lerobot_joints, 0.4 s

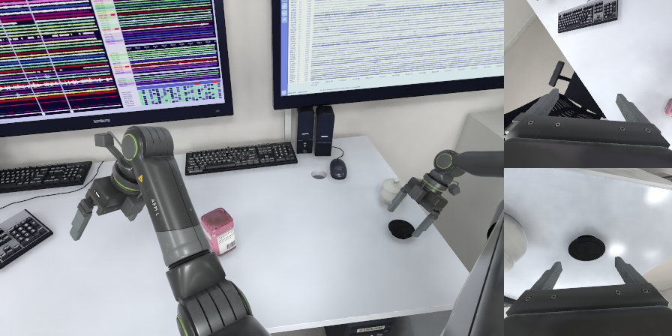R joints -26 69 85 108 -56 93, 309 -542 803, 28 44 -86, -84 54 0, 102. L joints 65 -8 66 -28 -107 7, 716 111 1086, 45 38 -81, 8 -92 -39, 110. Torso joints 731. Camera 181 278 1546, 53 -61 -59, -78 -63 -5
{"right_j1.pos": -26.3, "right_j2.pos": 69.2, "right_j3.pos": 85.5, "right_j4.pos": 108.1, "right_j5.pos": -56.5, "right_j6.pos": 92.7, "right_grip.pos": 92, "left_j1.pos": 65.2, "left_j2.pos": -8.4, "left_j3.pos": 66.1, "left_j4.pos": -28.5, "left_j5.pos": -106.9, "left_j6.pos": 6.9, "left_grip.pos": 100, "t1.pos": 731.5}

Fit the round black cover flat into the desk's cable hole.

{"right_j1.pos": -25.9, "right_j2.pos": 68.6, "right_j3.pos": 85.2, "right_j4.pos": 107.4, "right_j5.pos": -56.7, "right_j6.pos": 92.9, "right_grip.pos": 92, "left_j1.pos": 65.2, "left_j2.pos": -8.4, "left_j3.pos": 66.1, "left_j4.pos": -28.5, "left_j5.pos": -106.9, "left_j6.pos": 6.9, "left_grip.pos": 100, "t1.pos": 731.5}
